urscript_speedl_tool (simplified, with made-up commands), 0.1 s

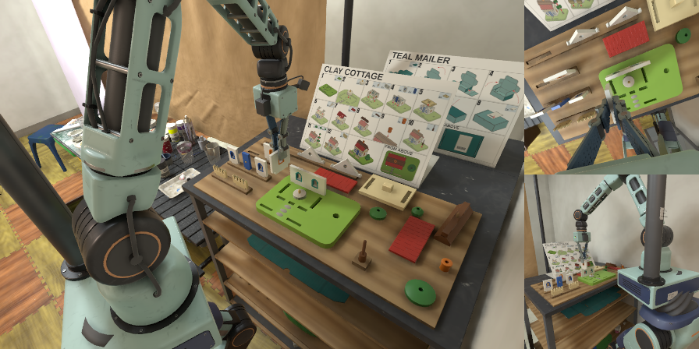R -1 438 669, -1 100 0, 67 0 -75, 8. Base. Camera 598, -7 61 79, 99 11 0

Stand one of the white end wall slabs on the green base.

speedl(in_tool([-0.007, 0.017, 0.153, -0.04, -0.01, -0.31]), a=5)
rq_move(255)
set_base([0.000, 0.000, 0.00])
